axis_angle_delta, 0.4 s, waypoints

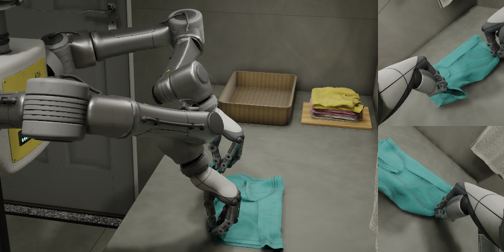R 634 -145 36, -12 0 -99, 99 1 -12, 0, tips 17 44 135, 26 55 136, 8 56 136, -11 51 131. L 612 46 88, -12 0 -99, -99 -4 12, 0, tips 17 -44 135, 25 -54 136, 6 -54 136, -11 -51 131. Base. Camera 810 -1219 726, -20 90 -38, 98 22 0

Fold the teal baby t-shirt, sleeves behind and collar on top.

right position: 0.4 0.0 0.1; rotation: -0.19 0.98 -0.03 1.1; thumb: 0.4 3.6 -1.8; index: -0.6 -2.0 -0.9; middle: -0.2 -1.1 -0.5; ring: 0.0 0.0 0.0
left position: 1.2 0.1 0.1; rotation: -0.04 0.48 -0.88 2.2; gripper: 0.0; thumb: 0.4 -3.6 -1.7; index: -0.5 2.0 -0.9; middle: -0.1 1.0 -0.5; ring: 0.0 0.0 0.0
base: 0.0 0.0 0.0
